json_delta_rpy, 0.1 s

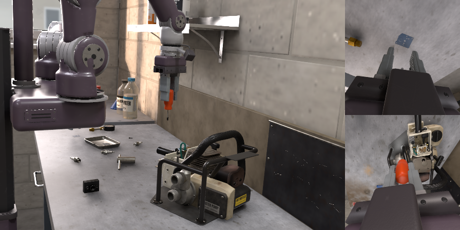R 343 -116 1213, 0 0 -100, 93 36 0, 25. L 231 660 943, 0 -1 -100, -92 -39 1, 36. Base. Camera -179 -1167 1394, 45 87 -20, 89 -45 5

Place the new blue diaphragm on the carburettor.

{"right": {"grip": 0.00}, "left": {"position": {"x": -0.3, "y": 0.2, "z": -0.6}, "rotation": {"roll": -0.2, "pitch": 0.1, "yaw": -2.8}}}
